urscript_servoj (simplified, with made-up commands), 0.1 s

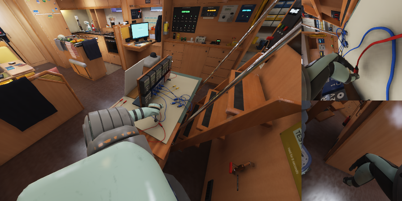R joints -27 31 -25 74 12 1 12, 132 -339 610, 0 0 -100, 99 17 0, 13, tips 13 22 105, 13 57 105, 6 37 62. L joints -14 43 2 101 13 -64 29, 341 569 866, -6 65 -76, -100 -9 0, 1, tips 14 -30 105, 14 -50 105, 6 -38 53. Torso joints 352. Base. Head 62 42. Camera 45 75 1489, 33 66 -68, 88 -47 -3
right: servoj([-0.4742, 0.5405, -0.4298, 1.2852, 0.2093, 0.0173, 0.2052])
right: rq_move(215)
right: set_thumb([0.013, 0.022, 0.105])
right: set_index([0.013, 0.057, 0.105])
right: set_middle([0.006, 0.037, 0.062])
left: servoj([-0.2413, 0.7568, 0.0320, 1.7701, 0.2236, -1.1122, 0.5026])
left: rq_move(250)
left: set_thumb([0.014, -0.030, 0.105])
left: set_index([0.014, -0.050, 0.105])
left: set_middle([0.006, -0.038, 0.053])
set_torso([0.352])
set_base([0.000, 0.000, 0.0000])
set_head([1.0841, 0.7314])

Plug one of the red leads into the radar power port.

right: servoj([-0.4787, 0.5424, -0.4271, 1.2949, 0.2104, 0.0120, 0.2064])
right: set_thumb([0.013, 0.021, 0.105])
right: set_index([0.013, 0.057, 0.106])
left: servoj([-0.2332, 0.7435, 0.0126, 1.7334, 0.1846, -1.0767, 0.5118])
left: rq_move(255)
left: set_thumb([0.016, -0.042, 0.100])
left: set_index([0.016, -0.037, 0.101])
set_torso([0.351])
set_base([0.000, 0.000, 0.0003])
